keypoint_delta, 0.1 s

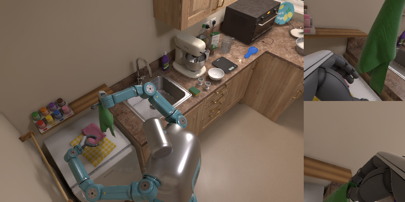R -410 1082 959, -30 93 20, -22 -27 94, 0, tips 14 39 125, 20 49 125, 5 47 125. L -472 1307 793, 71 62 34, 43 0 -90, 46, tips 15 -16 124, 21 -77 125, 4 -77 125. Base. Camera 2399, -5 75 66, 100 6 0

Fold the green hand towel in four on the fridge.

R500500500t503522491i499485493m500493496 L500500500502500496498500504t500500500i500500500m500499500 B500500500
